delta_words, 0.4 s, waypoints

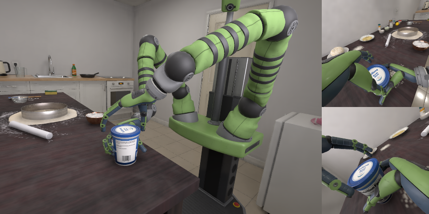R -92 278 518, 25 43 -87, -96 0 -28, 86, tips 16 -12 145, 23 88 144, 6 90 144. L -79 199 525, -9 93 36, 99 3 17, 110, tips 20 -8 150, 25 -135 134, 6 -133 145. Camera 321, 2 23 97, 100 -6 0

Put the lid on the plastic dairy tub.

R right 0 tipaway 0 close 15t500508502i499491500m500493499 L right 4 up 6 open 1t500499500i500500500m500495499
